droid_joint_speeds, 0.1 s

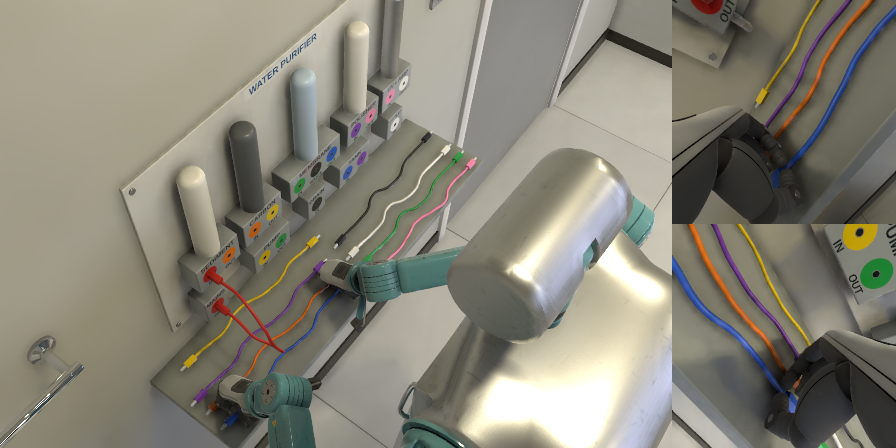R joints 19 21 -53 91 -13 -70 51, 440 -165 899, 5 -26 -96, 100 3 4, 0, tips 18 36 106, 18 58 108, 7 43 74. L joints 14 20 -45 93 -13 -70 43, 429 179 898, 1 27 -96, -100 4 0, 0, tips 18 -36 107, 19 -56 108, 7 -43 74. Torso joints 504. Base. Camera -47 496 2273, 35 -46 -81, -79 -61 0

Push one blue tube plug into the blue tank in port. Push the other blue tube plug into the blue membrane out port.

[0.05, -0.03, 0.00, -0.05, 0.05, -0.04, -0.06, 1.00, 0.000, 0.000, 0.000, 0.010, -0.008, 0.004, 0.000, 0.000, -0.010, 0.00, 0.00, 0.00, 0.01, 0.00, 0.00, 0.00, 1.00, 0.000, 0.000, 0.000, 0.000, 0.012, -0.002, 0.000, 0.000, 0.000, 0.000, 0.000, 0.000, 0.00]
